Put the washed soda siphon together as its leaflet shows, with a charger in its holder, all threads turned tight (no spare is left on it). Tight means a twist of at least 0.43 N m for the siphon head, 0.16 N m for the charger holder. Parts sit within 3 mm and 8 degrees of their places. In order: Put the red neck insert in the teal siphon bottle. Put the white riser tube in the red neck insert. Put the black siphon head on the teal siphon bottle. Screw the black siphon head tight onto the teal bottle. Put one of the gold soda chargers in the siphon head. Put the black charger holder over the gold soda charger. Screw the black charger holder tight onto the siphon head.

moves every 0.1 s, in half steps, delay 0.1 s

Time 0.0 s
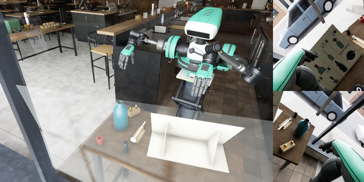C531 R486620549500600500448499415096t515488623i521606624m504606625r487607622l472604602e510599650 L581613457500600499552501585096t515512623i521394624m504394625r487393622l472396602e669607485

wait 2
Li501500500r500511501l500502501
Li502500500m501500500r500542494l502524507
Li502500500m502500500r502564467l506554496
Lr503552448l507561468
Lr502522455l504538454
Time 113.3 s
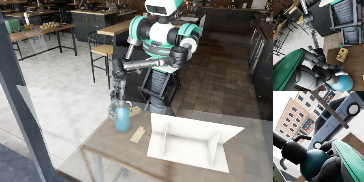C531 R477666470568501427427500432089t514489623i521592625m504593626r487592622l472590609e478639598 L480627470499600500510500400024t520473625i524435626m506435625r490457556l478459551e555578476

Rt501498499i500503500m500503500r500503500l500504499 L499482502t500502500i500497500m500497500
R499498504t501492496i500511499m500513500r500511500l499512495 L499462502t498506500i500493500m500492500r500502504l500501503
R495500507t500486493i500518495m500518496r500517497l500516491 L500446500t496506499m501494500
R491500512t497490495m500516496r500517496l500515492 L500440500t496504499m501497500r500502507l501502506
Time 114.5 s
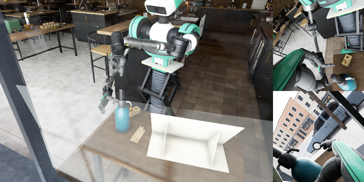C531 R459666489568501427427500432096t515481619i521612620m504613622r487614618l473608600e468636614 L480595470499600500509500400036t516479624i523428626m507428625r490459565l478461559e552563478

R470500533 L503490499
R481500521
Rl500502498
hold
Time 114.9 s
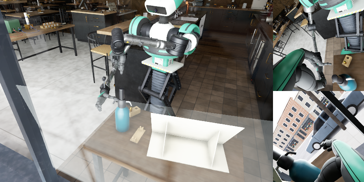C531 R455666494568501427427500432096t515481619i521612620m504613622r487614618l473607600e466635618 L480593470499600500510500400036t516479624i523428626m507428625r490460566l478461559e552563478

R500498500
Rl499502498 L500500500
hold
hold
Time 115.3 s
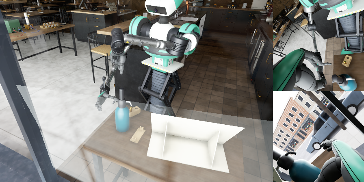C531 R455666494568501427427500432096t515481619i521612620m504613622r487614618l473606601e466635618 L480594470499600500510500400036t516479624i523428626m507428625r490460566l478461559e552563478

hold
hold
hold
hold
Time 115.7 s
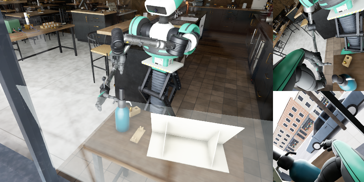C531 R455666494568501427427500432096t515481619i521612620m504613622r487614618l473606601e466635618 L480594470499600500510500400036t516479624i523428626m507428625r490460566l478461559e552563478

done
